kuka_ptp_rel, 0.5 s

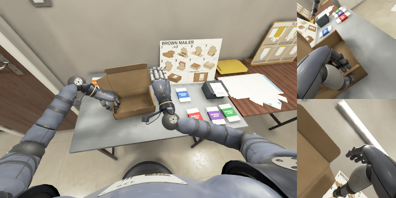R joints 25 37 -65 124 -64 -63 75, 523 -82 234, 93 -2 -36, 35 23 91, 88, tips 15 -5 125, 21 98 125, 4 98 125, -13 98 122, -28 97 106. L joints 33 35 -32 90 87 -88 -58, 475 159 76, -14 -10 -99, 1 99 -10, 16, tips 15 -29 125, 20 -61 126, 4 -59 125, -12 -56 122, -27 -57 109. Torso joints 726. Base. Head -6 54. Camera 123 -7 628, 59 -6 -81, -11 -99 0

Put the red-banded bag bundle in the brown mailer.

R: PTP_REL {A1 5.80, A2 8.69, A3 1.36, A4 8.27, A5 35.04, A6 -6.77, A7 -24.77}
R: GRIP(88.2)
L: PTP_REL {A1 1.87, A2 2.04, A3 -0.04, A4 7.09, A5 -8.49, A6 1.37, A7 32.47}
L: GRIP(87.9)
L: SET_thumb({thumb_x 0.4, thumb_y 26.5, thumb_z 1.3})
L: SET_index({index_x 0.0, index_y -27.9, index_z 0.2})
L: SET_middle({middle_x -0.1, middle_y -30.4, middle_z 1.1})
L: SET_ring({ring_x -0.1, ring_y -33.8, ring_z 0.6})
L: SET_little({little_x -0.4, little_y -30.0, little_z -3.5})
